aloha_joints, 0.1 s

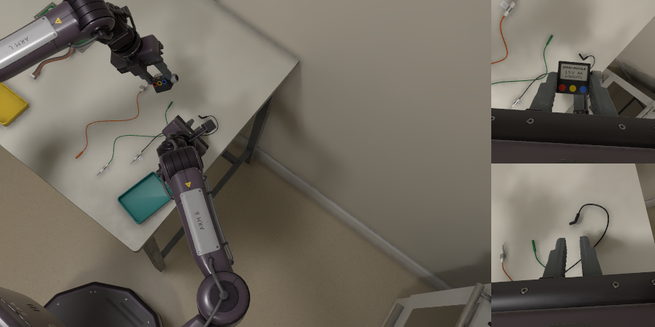R joints 87 1 -96 64 -44 -25 -29, 676 144 57, 64 32 -70, 3 -92 -39, 17. L joints 109 38 -104 57 -73 27 -20, 678 265 169, 27 -34 -90, 65 -63 44, 39. Torso joints 662. Camera 307 -197 1123, 34 15 -93, 65 -75 11
[1.908, 0.666, -1.819, 0.996, -1.266, 0.474, -0.350, 0.36, 1.526, 0.018, -1.676, 1.120, -0.770, -0.441, -0.513, 0.15, 0.662]

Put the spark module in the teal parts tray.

[1.917, 0.736, -1.788, 1.186, -1.255, 0.367, -0.285, 0.27, 1.550, 0.172, -1.643, 1.384, -0.849, -0.516, -0.425, 0.15, 0.662]
